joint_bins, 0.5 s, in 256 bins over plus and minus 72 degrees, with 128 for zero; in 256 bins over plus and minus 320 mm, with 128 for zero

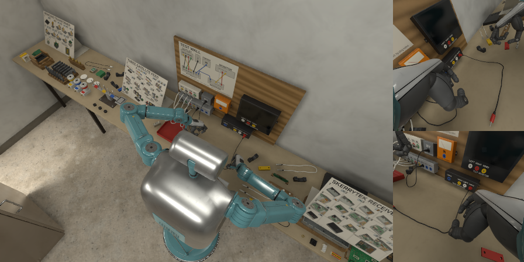R joints 58 46 -89 128 18 -57 98, 378 -54 121, -6 45 -89, 99 11 -1, 10, tips 18 29 106, 18 65 108, 6 43 74. L joints 85 70 -99 122 74 -37 28, 413 204 183, -14 -22 -97, -85 53 0, 10, tips 17 -29 106, 17 -66 108, 7 -44 74. Torso joints 366. Base. Camera -234 -196 1418, 45 29 -84, 55 -83 1

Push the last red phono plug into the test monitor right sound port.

128 128 128 128 128 128 128 27 128 128 128 128 128 128 128 128 128 128 128 128 128 128 128 129 29 128 128 128 128 128 128 128 128 128 128 119 179 128
